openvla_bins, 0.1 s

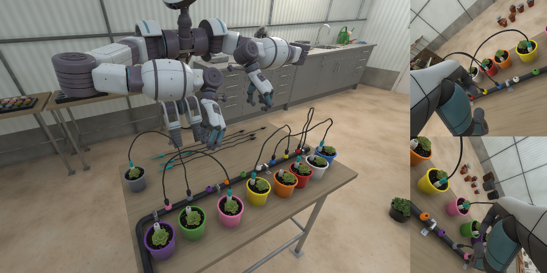R -3 35 708, -42 86 28, 46 47 -76, 11, tips 24 36 134, 26 80 136, 9 54 93. L 251 -136 875, 6 75 66, -66 -46 59, 18, tips 24 -32 133, 26 -85 135, 8 -54 93. Base. Camera 637, -3 -84 -54

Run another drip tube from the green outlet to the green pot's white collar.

117 133 143 128 128 128 23 128 128 128 128 128 128 128 128 128 132 130 146 134 130 121 38 128 128 128 128 128 128 128 128 128 128 128 128
